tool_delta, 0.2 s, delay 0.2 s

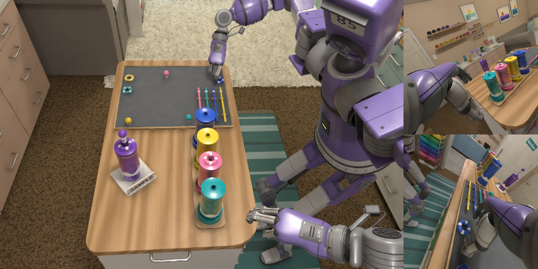R 107 812 1017, 0 100 0, -21 0 -98, 29, tips 16 16 107, 16 78 107, 6 44 74, -10 40 66. L 183 625 270, -29 91 30, 89 37 -27, 85, tips 15 4 124, 24 -97 125, 7 -97 125, -10 -40 66. Base. Camera 849, 4 76 64, 100 -5 0

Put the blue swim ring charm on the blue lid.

R507506521500500500501t500500500i500500500m500500500r500500500 Lt500500500i500500500m500500500r500500500 B500500500
